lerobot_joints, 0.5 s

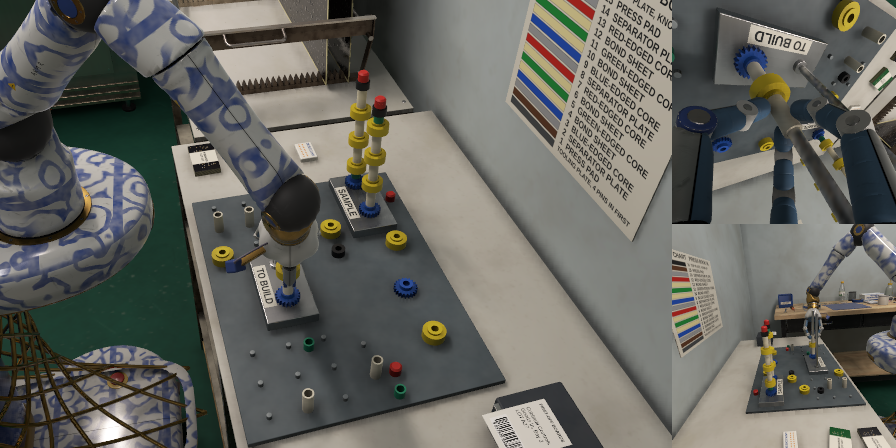R joints 43 36 9 108 27 55 -137, 438 -136 150, 6 50 -86, 10 85 51, 20, tips 0 -22 145, 14 7 146, -14 8 146. Torso joints 509. Base. Camera 313 -898 913, 19 72 -67, 97 -22 4
{"j1.pos": 42.9, "j2.pos": 35.6, "j3.pos": 8.8, "j4.pos": 107.9, "j5.pos": 26.7, "j6.pos": 55.1, "j7.pos": -137.1, "grip.pos": 14, "thumb_x.pos": 0.0, "thumb_y.pos": -22.1, "thumb_z.pos": 145.0, "index_x.pos": 13.5, "index_y.pos": 7.3, "index_z.pos": 146.0, "middle_x.pos": -14.3, "middle_y.pos": 7.7, "middle_z.pos": 146.1, "t1.pos": 509.0, "forward.pos": 0.0, "left.pos": 0.0, "turn_left.pos": 0.0}

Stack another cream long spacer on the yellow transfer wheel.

{"j1.pos": 43.2, "j2.pos": 35.5, "j3.pos": 8.6, "j4.pos": 107.4, "j5.pos": 26.5, "j6.pos": 55.7, "j7.pos": -137.1, "grip.pos": 18, "thumb_x.pos": 0.0, "thumb_y.pos": -25.6, "thumb_z.pos": 145.6, "index_x.pos": 16.4, "index_y.pos": 9.1, "index_z.pos": 146.4, "middle_x.pos": -17.0, "middle_y.pos": 9.5, "middle_z.pos": 146.5, "t1.pos": 509.0, "forward.pos": 0.0, "left.pos": 0.0, "turn_left.pos": 0.0}
